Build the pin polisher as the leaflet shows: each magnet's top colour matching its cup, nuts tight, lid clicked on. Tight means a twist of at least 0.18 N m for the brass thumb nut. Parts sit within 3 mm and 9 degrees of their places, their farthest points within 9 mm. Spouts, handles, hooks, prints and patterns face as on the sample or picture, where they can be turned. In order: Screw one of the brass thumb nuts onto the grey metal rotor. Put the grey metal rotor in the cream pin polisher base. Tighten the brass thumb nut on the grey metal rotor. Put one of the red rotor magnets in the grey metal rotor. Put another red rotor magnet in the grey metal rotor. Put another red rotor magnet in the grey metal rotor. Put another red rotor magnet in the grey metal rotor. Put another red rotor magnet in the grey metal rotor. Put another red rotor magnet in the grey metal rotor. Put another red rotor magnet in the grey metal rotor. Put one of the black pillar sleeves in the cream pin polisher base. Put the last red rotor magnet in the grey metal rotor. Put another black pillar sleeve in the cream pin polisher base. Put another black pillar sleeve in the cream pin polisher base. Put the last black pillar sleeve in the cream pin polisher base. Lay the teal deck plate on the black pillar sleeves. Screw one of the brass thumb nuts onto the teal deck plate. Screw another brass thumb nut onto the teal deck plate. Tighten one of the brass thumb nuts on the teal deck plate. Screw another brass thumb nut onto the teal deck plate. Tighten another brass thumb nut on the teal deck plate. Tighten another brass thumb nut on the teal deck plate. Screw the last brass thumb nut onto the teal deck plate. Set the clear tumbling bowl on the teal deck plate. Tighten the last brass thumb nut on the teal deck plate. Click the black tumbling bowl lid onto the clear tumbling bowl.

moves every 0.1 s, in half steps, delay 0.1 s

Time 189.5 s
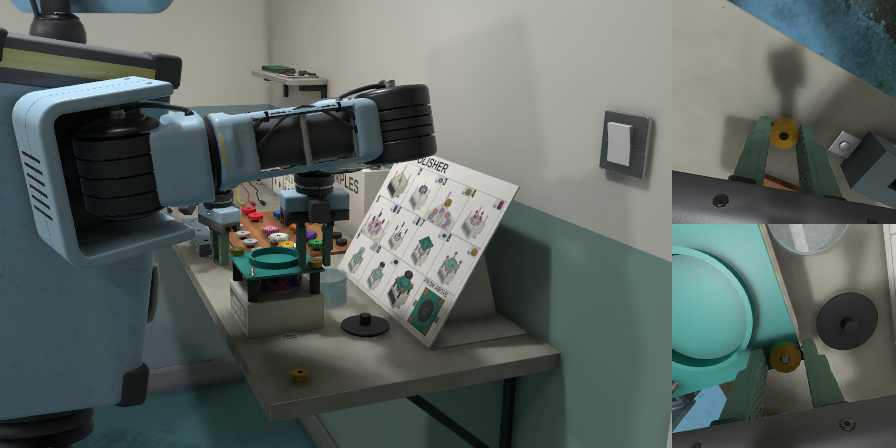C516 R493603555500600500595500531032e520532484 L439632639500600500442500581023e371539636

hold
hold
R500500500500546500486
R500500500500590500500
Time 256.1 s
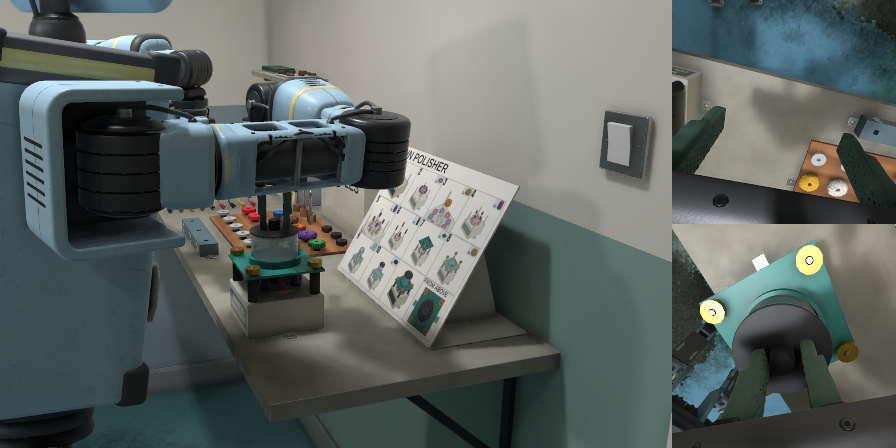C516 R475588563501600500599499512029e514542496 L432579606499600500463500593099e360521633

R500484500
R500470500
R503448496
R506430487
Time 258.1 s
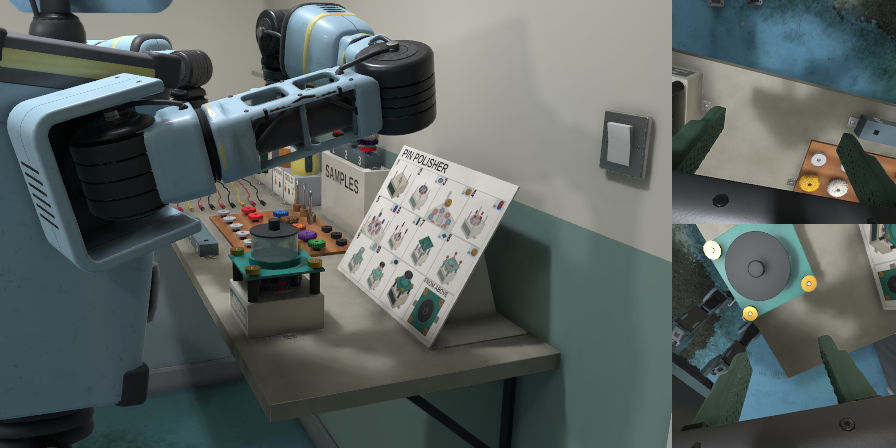C516 R482559546501600500599499512060e520520480 L432579606499600500464500593099e360521633

done
